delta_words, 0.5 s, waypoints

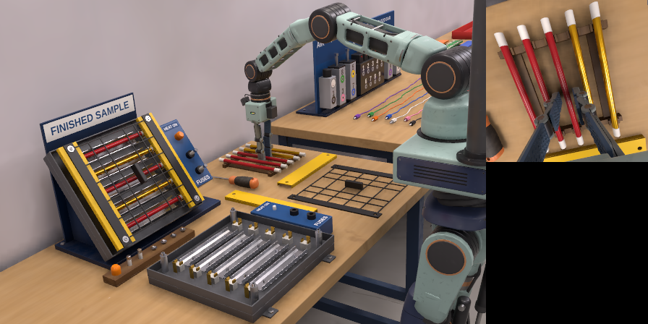R 15 680 1844, 0 100 0, 59 0 81, 24. Base. Camera 714, -3 36 93, 100 8 0

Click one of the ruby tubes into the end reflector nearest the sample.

R right 0 close 24 B500500500
